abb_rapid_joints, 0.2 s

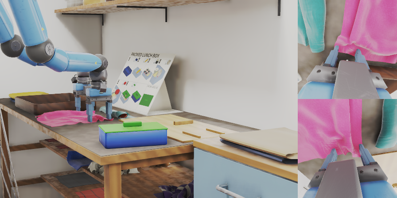R joints -23 15 70 0 -85 -62, 486 -46 13, 0 0 -100, 100 -10 0, 72. L joints -4 18 66 0 -84 -92, 535 183 13, 0 0 -100, -99 10 0, 54. Torso joints 759. Base. Camera -421 -1776 344, 55 83 -13, 83 -55 -1
T_ROB_R: MoveAbsJ [-22.7,14.7,70.2,0.1,-84.9,-61.7], vmax, fine, tool0;
T_ROB_R: g_MoveTo 71.7;
T_ROB_L: MoveAbsJ [-4.1,17.5,66.1,0.0,-83.7,-91.6], vmax, fine, tool0;
T_ROB_L: g_MoveTo 54.0;
Set_torso [758.7];
Set_base [0.0,0.0,0.0];

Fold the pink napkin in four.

T_ROB_R: MoveAbsJ [-22.2,15.2,69.3,0.1,-84.5,-62.1], vmax, fine, tool0;
T_ROB_R: g_MoveTo 76.7;
T_ROB_L: MoveAbsJ [-3.5,18.2,65.0,0.0,-83.2,-92.2], vmax, fine, tool0;
T_ROB_L: g_MoveTo 58.0;
Set_base [0.0,-0.1,0.0];
